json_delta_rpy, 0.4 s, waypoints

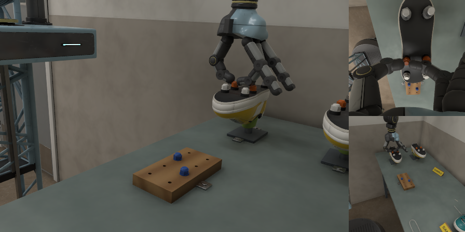R 548 347 952, 0 1 -100, 98 -17 0, 8, tips 0 -18 158, 30 124 158, 0 14 160, -30 121 161. Camera 819 -349 1083, -52 80 -30, 83 55 6

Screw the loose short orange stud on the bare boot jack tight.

{"arm": {"position": {"x": -0.6, "y": -1.3, "z": -0.2}, "rotation": {"roll": -0.4, "pitch": 0.3, "yaw": -46.5}, "grip": 0.00, "thumb": {"thumb_x": 0.0, "thumb_y": 4.4, "thumb_z": -2.0}, "index": {"index_x": 0.0, "index_y": -12.7, "index_z": 10.0}, "middle": {"middle_x": 0.0, "middle_y": -5.4, "middle_z": -2.7}, "ring": {"ring_x": 0.0, "ring_y": -8.5, "ring_z": 6.3}}}
